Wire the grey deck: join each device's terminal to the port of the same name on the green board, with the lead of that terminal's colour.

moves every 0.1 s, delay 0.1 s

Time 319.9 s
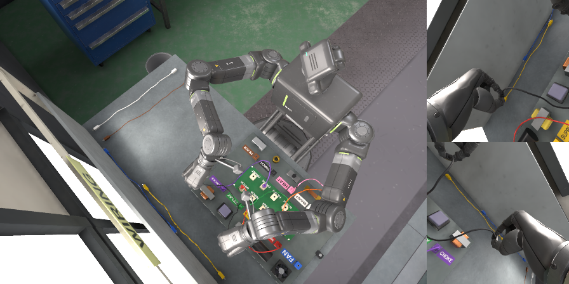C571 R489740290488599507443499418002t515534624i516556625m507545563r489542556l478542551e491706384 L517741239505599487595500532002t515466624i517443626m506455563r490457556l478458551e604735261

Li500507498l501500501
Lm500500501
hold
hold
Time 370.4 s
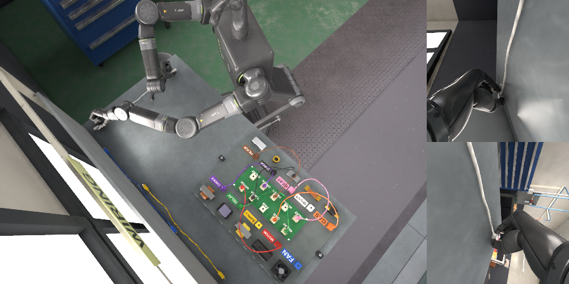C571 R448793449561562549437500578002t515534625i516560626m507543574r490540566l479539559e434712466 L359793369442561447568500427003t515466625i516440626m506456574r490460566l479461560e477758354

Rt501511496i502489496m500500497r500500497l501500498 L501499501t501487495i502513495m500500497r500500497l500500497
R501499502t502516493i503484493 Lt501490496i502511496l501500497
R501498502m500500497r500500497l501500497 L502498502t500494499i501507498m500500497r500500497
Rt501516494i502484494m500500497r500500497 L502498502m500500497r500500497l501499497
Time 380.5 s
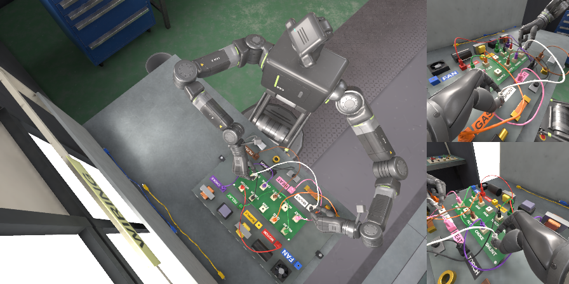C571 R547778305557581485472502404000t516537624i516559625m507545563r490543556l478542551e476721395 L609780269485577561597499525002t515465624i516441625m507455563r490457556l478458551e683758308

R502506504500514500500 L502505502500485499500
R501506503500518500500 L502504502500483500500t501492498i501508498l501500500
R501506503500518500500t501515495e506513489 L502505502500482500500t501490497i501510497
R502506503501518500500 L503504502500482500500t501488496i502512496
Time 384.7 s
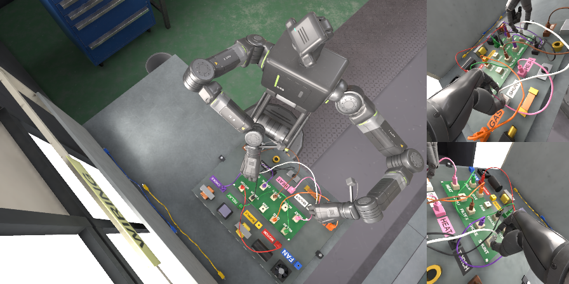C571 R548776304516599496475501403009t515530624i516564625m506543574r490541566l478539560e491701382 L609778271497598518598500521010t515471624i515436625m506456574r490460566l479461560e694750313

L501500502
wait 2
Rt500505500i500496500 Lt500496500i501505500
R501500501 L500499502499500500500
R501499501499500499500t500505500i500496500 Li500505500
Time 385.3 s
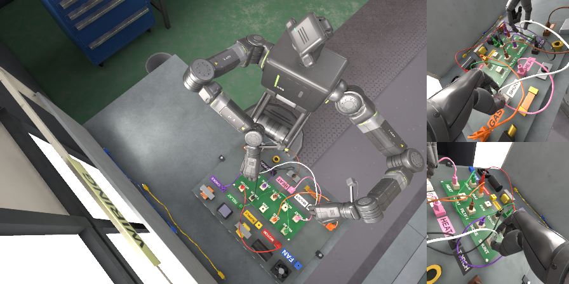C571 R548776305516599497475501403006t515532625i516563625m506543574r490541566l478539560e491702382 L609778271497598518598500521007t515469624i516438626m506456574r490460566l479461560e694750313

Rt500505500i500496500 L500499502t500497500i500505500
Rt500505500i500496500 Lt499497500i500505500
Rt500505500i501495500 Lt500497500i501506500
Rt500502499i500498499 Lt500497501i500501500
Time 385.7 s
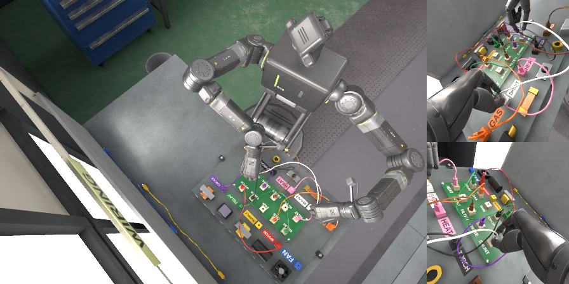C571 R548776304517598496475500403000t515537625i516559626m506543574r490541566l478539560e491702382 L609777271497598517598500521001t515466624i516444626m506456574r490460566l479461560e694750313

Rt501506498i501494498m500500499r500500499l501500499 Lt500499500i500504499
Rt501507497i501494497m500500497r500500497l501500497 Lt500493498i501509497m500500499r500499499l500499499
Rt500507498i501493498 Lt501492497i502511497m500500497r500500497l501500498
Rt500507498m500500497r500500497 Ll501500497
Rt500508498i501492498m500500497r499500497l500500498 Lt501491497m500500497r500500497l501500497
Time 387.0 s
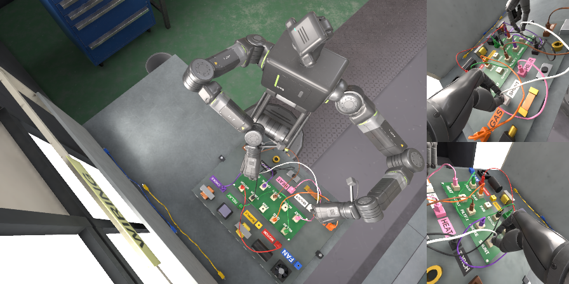C571 R548775304517598496475500403000t516539624i517555625m506544565r490541558l479540553e491702382 L609777271496598517598500521000t515464624i516448626m506456566r490460559l479460553e694750313

R498508503t501513496m500501499r499501499l500501499 L501509499m500499498r500499499l500499498
R498511502 L501511500500500500500
R498514503 L501513500
R498516503 L501513500i502513495r499499499
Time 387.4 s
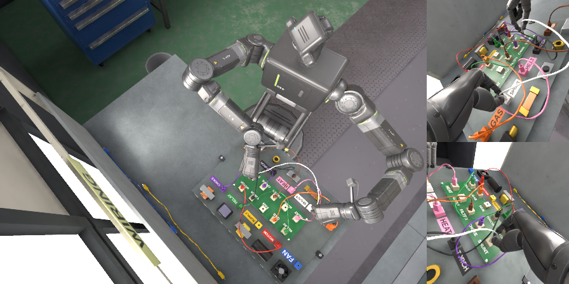C571 R547776305517598495476499403000t516539624i517555625m506544563r490542556l478542551e490703383 L609778270496599517598501521000t515464625i517448625m506455563r490459557l478459551e694750313

R499516503 L502513501
R499513502
hold
L502513502
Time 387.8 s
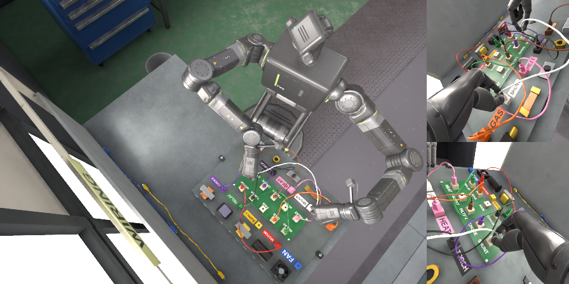C571 R547777305518598494476499403000t516539624i518555625m506545563r489542556l478542551e489704383 L609779270495599516598502521000t515463624i517448626m506455563r490458556l478459551e693751313

hold
R500512502t500512496i501490496 L502512502t501488496i501512495r500499500
R500508502t499499499i499502500m500500502r500500502l500500501 L502508502t500500499i499499499m500501503r500500502l500501501
R500505502t499479501i498521502m500499507r500499504l501498505e503499497 L501505502t500519501i498478501m500501506r500501504l501502505
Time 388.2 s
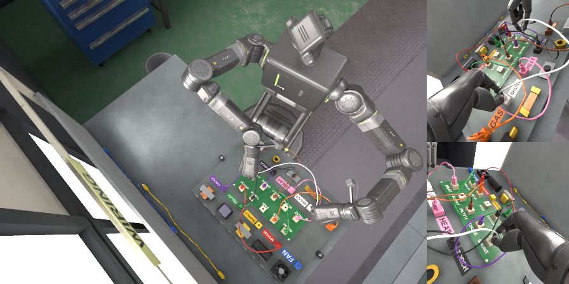C571 R547777305518598494476499403000t516539624i518555625m506545563r489542556l478542551e489704383 L609779270495599516598502521000t515463624i517448626m506455563r490458556l478459551e693751313

R500502501t499469500i498531501m500499509r500499506 L501502501t501529500i499467500m500501510r500501505l501502508
R501498501t499468499i498531499l500499503 L500498502t501530500i499465500r500501504e496500496
Rt499483499i499515498m500500505l500500502 Lt500516499i499482498m500500505
R501496504t500494499r500500502l500500502 L501495504i500495499m500500502r500500502l500500502
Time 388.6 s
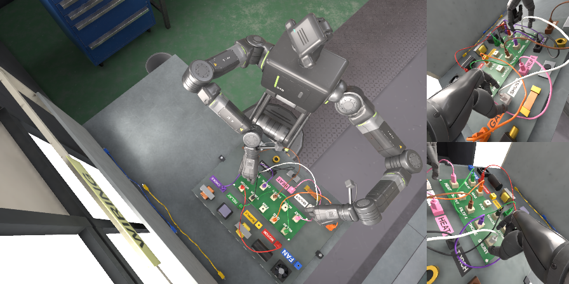C571 R547778304517598496475500403036t515512625i515583626m506544572r490541562l479540556e490703382 L608780269496598517598500521036t515488625i515418626m506456572r490459562l479461558e693751313

R500494502i500499500r500500502 L501493502t499500500i500501500r500500502
R496487502t500501500r500500502l500500502 L501486497t500499500m500500501r500500502
R486474503500500501500r500500502 L502472488499500500500r500500502
R474463505500500502500 L500460480498499499500
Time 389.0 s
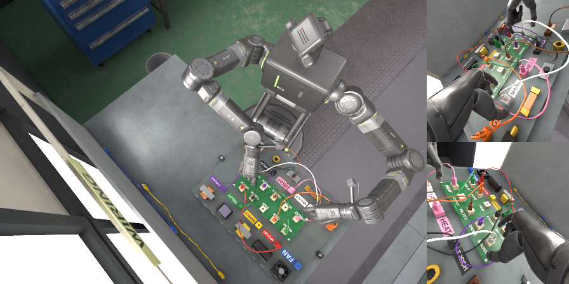C571 R547774305517598496475500403044t515506624i515587625m506544574r490541564l478540558e490701384 L609776269496598517598500521044t515493624i515413625m506456574r490459564l478461560e693749312

R461459504501501505500r500499501l501499501e492481524 L493456474494496498500r500501501
R452461501503503510500 L483459472490494497500r500501501
R447468496505504514500r500499501 L472466475486491495500
R444476492506504517500 L464474477483489493500
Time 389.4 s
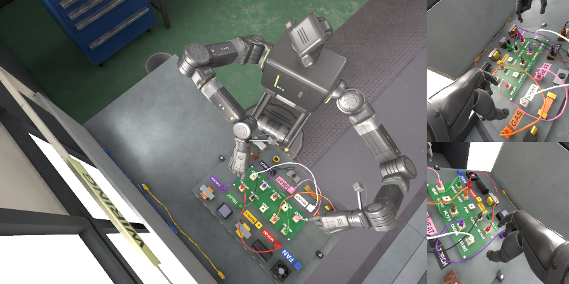C571 R532759306509600497474500404043t515507624i515586625m506544574r490541566l479539560e487692394 L606759258497600509597500525043t515493624i515414625m506456574r490460566l478461560e682748304

R441485490507504520500 L457483478481488491500
R442492490507505521500e512495488 L455490479480487491500
R445497490507505520500e513498484 L456496481481488491500
R453499491505504517500 L463500485483490492500
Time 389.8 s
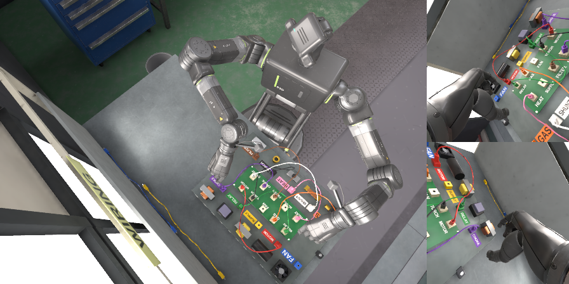C571 R508751302484598507467502405043t515507624i515586625m506544574r490540566l479539560e489688394 L590751248509599485591498541043t515493624i515414625m506456574r490460566l478461560e665745295

R469501494503502512500 L475501491488493494500
R484501498502501507500 L486501496493496497500
hold
hold
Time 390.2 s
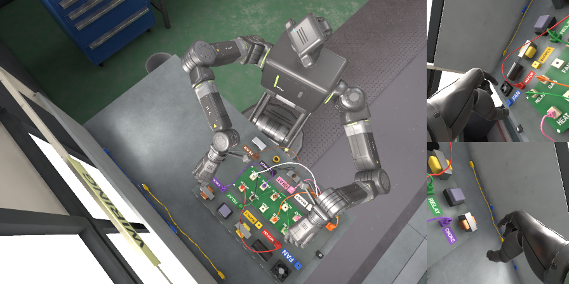C571 R493751299468593514464502407043t515507624i515586625m506544574r490540566l479539560e492688391 L579751242520593470586498551043t515493624i515414625m506456574r490460566l478461560e654744292

R501500501
hold
hold
hold
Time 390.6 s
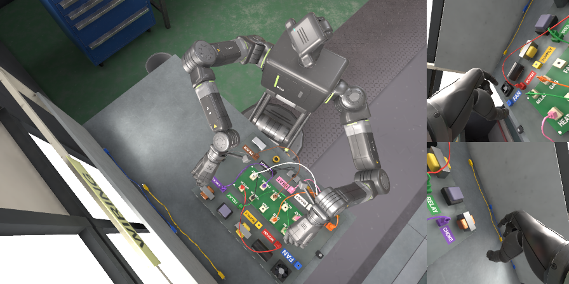C571 R492751299467593515463502407043t515507624i515586625m506544574r490540566l479539560e492688391 L579751242520593470586499551043t515493624i515414625m506456574r490460566l478461560e654744292

B503505494
B511516481
B521529465
B529539453
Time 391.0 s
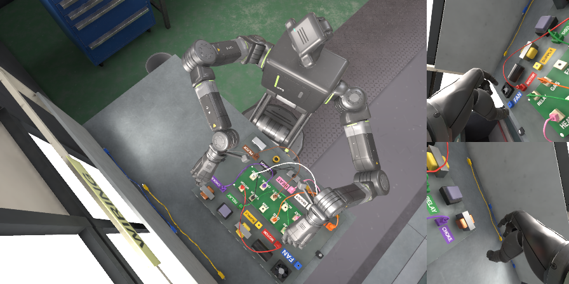C571 R491750300467593515461501408043t515507624i515586625m506544574r490540566l479539560e493688390 L576750241519593469587499549043t515493624i515414625m506456574r490460566l478461560e653744288

B532544448
B531542450
B525534459
B515521474
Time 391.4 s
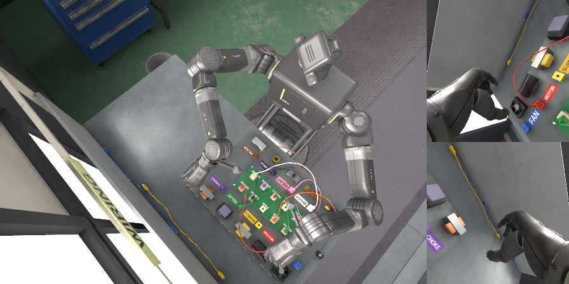C571 R483751295470593520449502414043t515507624i515586625m506544574r490540566l479539560e497688386 L559752225515593467593498537043t515493624i515414625m506456574r490460566l478461560e641744263

hold
hold
hold
hold
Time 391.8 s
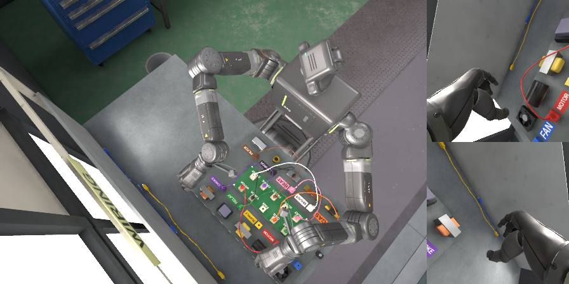C571 R480751295470593521445501416043t515507624i515586625m506544574r490540566l479539560e498688385 L553751222513593466595499532043t515493624i515414625m506456574r490460566l478461560e637744255

hold
hold
hold
hold
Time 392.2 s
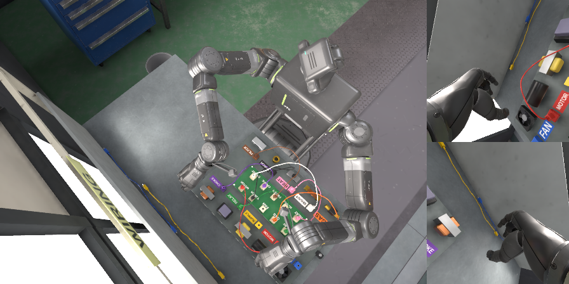C571 R480751295471593521445502416043t515507624i515586625m506544574r490540566l479539560e498688384 L553751221513593467595498533043t515493624i515414625m506456574r490460566l478461560e637744255

R496500502501500501500 L497500501498499499500
R489501501502501503500 L491501499496498499500
R474503501505502508500 L478502496492495497500
R461505501507503512500 L467504494487492495500
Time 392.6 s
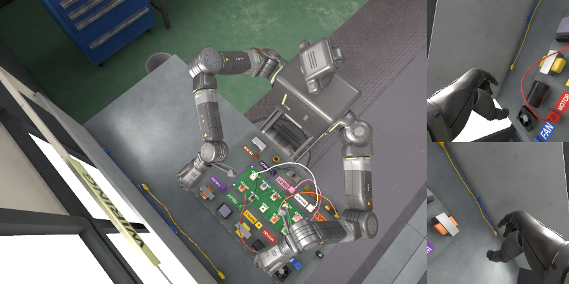C571 R478751295469592523445502417043t515507624i515586625m506544574r490540566l479539560e498688384 L551751221514592464594498534043t515493624i515414625m506456574r490460566l478461560e635744255

R451509502509503515500 L458508493483490493500
R446514502510504516500e499529474 L454514492482489492500
R446521502510504516500e493543475 L454520490482489491500
R448528503510503515500e491553477 L457527489483490491500
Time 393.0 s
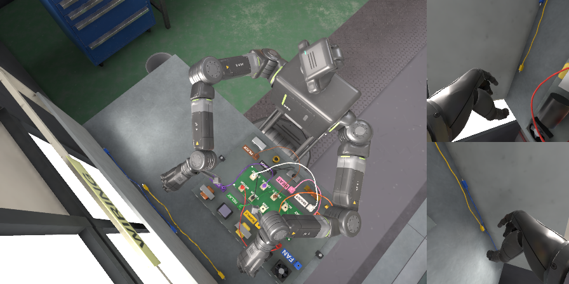C571 R458754296454581535441501420043t515507624i515586625m506544574r490540566l479539560e499694377 L536754217528582449589499546043t515493624i515414625m506456574r490460566l478461560e617743258

R452535504509503514500e493558478 L461534489485491492500
R458540504507503512500e498558478 L467540490488493493500
R469547504505502509500e502556480 L477547492491495495500
R480551504504501505500 L486551495494497497500
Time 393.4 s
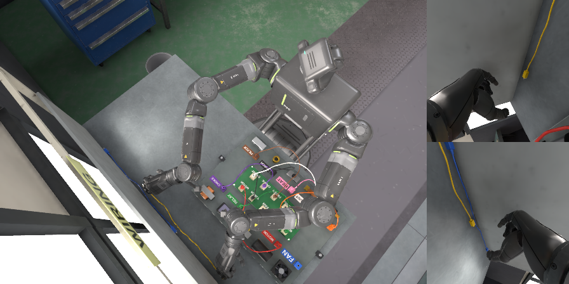C571 R437767297442566548436500423043t515507624i515586625m506544574r490540566l479539560e495713370 L520767212544566439582499558043t515493624i515414625m506456574r490460566l478461560e597744267

R491545503502500503500 L495545498
R498536502 L500537501
R502522502 L503523501
R503511502 L502512502500500500500
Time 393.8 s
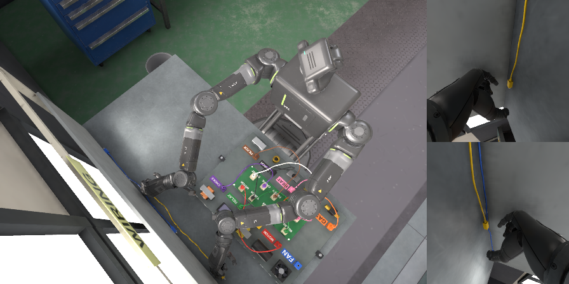C571 R431785298440561551436500424043t515507624i515586625m506544574r490540566l479539560e496728366 L516785210547562437580500560043t515493624i515414625m506456574r490460566l478461560e591751273

R502504502 L502504502
hold
hold
hold
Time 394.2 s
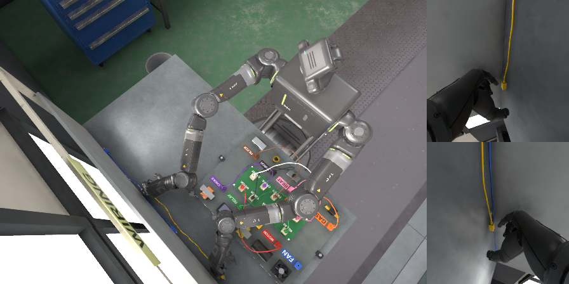C571 R431788298440561551436500423043t515507624i515586625m506544574r490540566l479539560e496730366 L516788210548561437580500560043t515493624i515414625m506456574r490460566l478461560e590753274

hold
hold
R502498502
L503498501
R502498502
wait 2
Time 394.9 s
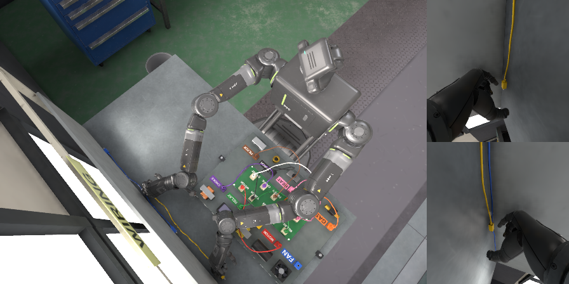C571 R432788298440562551436500423043t515507624i515586625m506544574r490540566l479539560e496730366 L516788210548561437580500560043t515493624i515414625m506456574r490460566l478461560e591752273

hold
R501500502 L501500502
R501502501 L500502501
R501504500 L500504500
R501505500 L501505499
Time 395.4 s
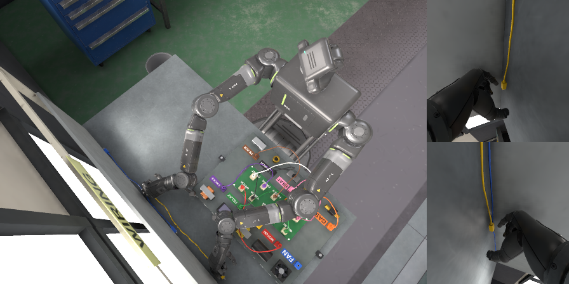C571 R431789298440562551436500423043t515507624i515586625m506544574r490540566l479539560e496730366 L515789210548562437580500560043t515493624i515414625m506456574r490460566l478461560e590753274

R501505501 L502505500
R501505501 L501505501
R501505502 L501505501
R501505502 L501505501
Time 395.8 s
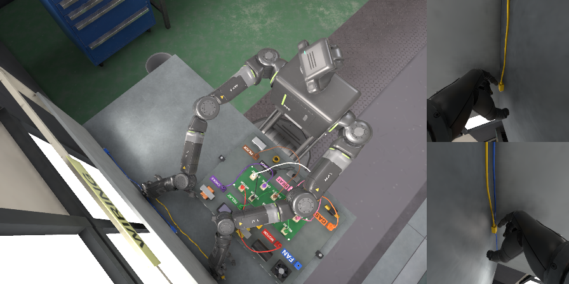C571 R431791297440562551436500423043t515507624i515586625m506544574r490540566l479539560e497732364 L515791209548562437580500560043t515493624i515414625m506456574r490460566l478461560e589753275

R501505502 L502504501
R502504502 L502503502
hold
hold
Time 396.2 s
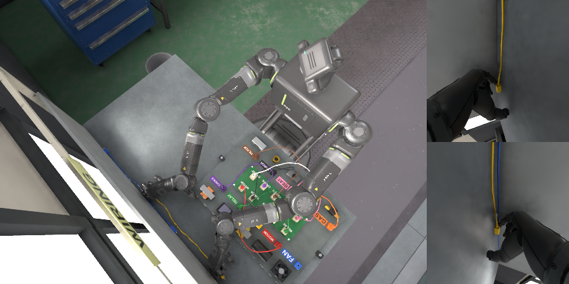C571 R431793297440562551436500423043t515507624i515586625m506544574r490540566l479539560e498734364 L515793209548561437580500560043t515493624i515414625m506456574r490460566l478461560e588754276

L502499502
hold
Rt500502500i500497500 Lt500498500i500502500
Rt500505500i500494500 Lt500495500i500505500
Ri500494500 Li500505500
Rt500505500i500494500 Lt500495500i500505500
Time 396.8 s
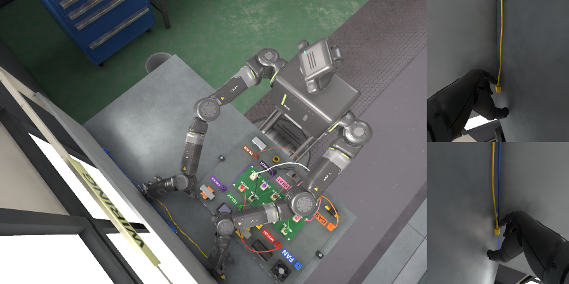C571 R431793297440562551436500423038t515510624i515583625m506544574r490540566l479539560e498734364 L515793209548562437580500560039t515490624i515417625m506456574r490460566l478461560e588754276

Rt500504500i500495500 Li500505500
Ri500495500 Lt500497500i500505500
Rt500503500i500495500 Lt500497500i500505500
Rt500504500i500496500 Lt500496500i500505500
